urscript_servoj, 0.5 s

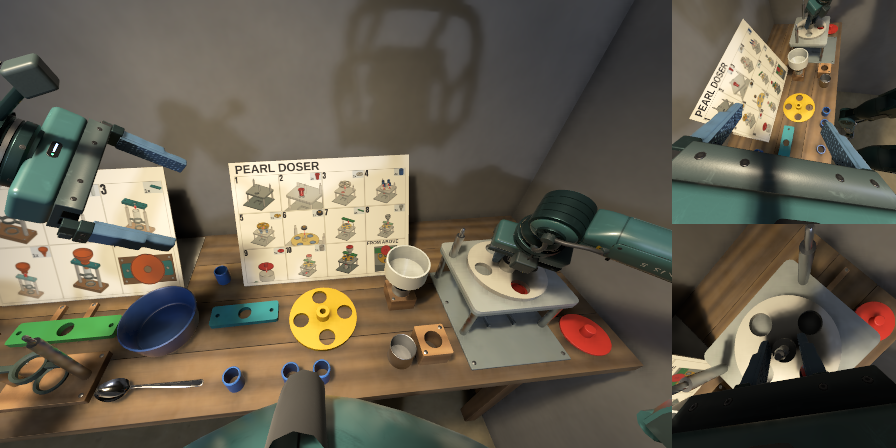R joints 43 75 -54 117 -131 80 78, 444 -403 143, 36 -26 -90, -58 -82 0, 38. L joints 46 50 -12 123 -82 90 -37, 407 172 372, 27 -69 -67, -95 -6 -32, 110. Torso joints 444. Base. Camera 112 -8 578, 74 -7 -67, -10 -99 0
servoj([0.7429, 1.3022, -0.9398, 2.0458, -2.2782, 1.3946, 1.3570]) # right
rq_move(168) # right
servoj([0.7960, 0.8773, -0.2136, 2.1451, -1.4333, 1.5774, -0.6484]) # left
rq_move(0) # left
set_torso([0.444])
set_base([0.000, 0.000, 0.0000])

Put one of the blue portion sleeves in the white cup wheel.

servoj([0.8233, 1.3366, -0.9625, 2.0911, -2.2195, 1.4307, 1.3483]) # right
rq_move(158) # right
servoj([0.7973, 0.8773, -0.2134, 2.1449, -1.4325, 1.5781, -0.6477]) # left
